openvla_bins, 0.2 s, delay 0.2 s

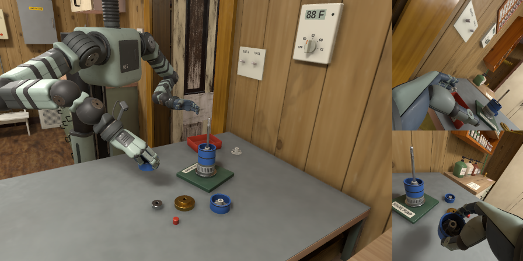R -139 85 743, 29 67 68, 77 26 -59, 51, tips 12 7 105, 20 71 105, 5 71 105, -9 36 47. L -40 -99 1156, 8 40 -91, -100 0 -9, 80, tips 12 7 104, 18 -86 105, 3 -85 105, -10 -86 102. Base. Camera 470, 4 -93 -37

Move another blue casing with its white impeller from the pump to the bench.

115 153 130 127 139 134 115 128 128 128 128 128 128 128 128 128 128 128 128 128 128 128 128 128 128 251 128 128 128 128 128 128 128 128 128 128 128 128 128 128 128
